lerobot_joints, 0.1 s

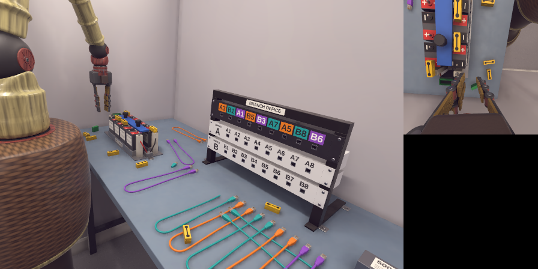R joints -40 16 34 92 0 38 134, 454 360 146, 1 0 -100, -100 6 -1, 29. Torso joints 316. Base. Camera -89 -748 440, 73 60 -33, 65 -75 9
{"j1.pos": -40.3, "j2.pos": 15.7, "j3.pos": 33.7, "j4.pos": 91.9, "j5.pos": -0.3, "j6.pos": 38.0, "j7.pos": 133.9, "grip.pos": 22, "t1.pos": 316.4, "forward.pos": 0.0, "left.pos": 0.0, "turn_left.pos": 0.0}

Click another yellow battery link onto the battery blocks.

{"j1.pos": -45.1, "j2.pos": 14.6, "j3.pos": 35.8, "j4.pos": 94.7, "j5.pos": 0.4, "j6.pos": 34.6, "j7.pos": 135.1, "grip.pos": 22, "t1.pos": 316.4, "forward.pos": -0.1, "left.pos": 0.0, "turn_left.pos": 0.0}
